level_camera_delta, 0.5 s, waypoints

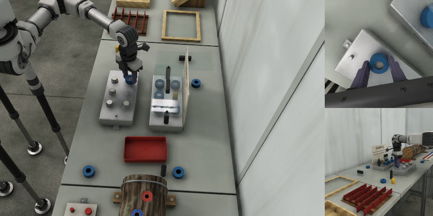R -106 902 878, 0 100 0, 77 0 -64, 41. Base. Camera 968, 3 78 62, 100 -4 0

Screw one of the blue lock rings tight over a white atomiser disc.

R499500500500630500492 B500500500
